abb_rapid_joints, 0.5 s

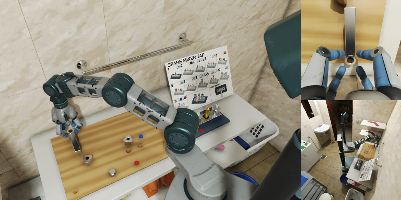R joints 30 -39 58 51 0 71 -2, 720 -1 76, 0 0 -100, 98 20 0, 48, tips 0 -34 158, 33 0 158, 0 34 157, -33 0 158. Torso joints 595. Base. Camera 55 463 916, 34 -66 -67, -88 -47 2
MoveAbsJ [29.9,-38.9,57.6,51.3,0.0,71.1,-2.5], vmax, fine, tool0;
g_MoveTo 48.1;
Set_thumb [0.0,-33.6,157.7];
Set_index [33.4,0.0,157.6];
Set_middle [0.0,33.5,157.5];
Set_ring [-33.2,0.0,157.5];
Set_torso [595.2];
Set_base [0.0,0.0,0.0];

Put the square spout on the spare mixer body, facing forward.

MoveAbsJ [31.6,-41.0,62.0,51.1,-0.1,66.9,-2.0], vmax, fine, tool0;
Set_thumb [0.0,-33.8,157.7];
Set_index [33.3,0.0,157.7];
Set_middle [0.0,33.9,157.6];
Set_ring [-33.2,0.0,157.6];
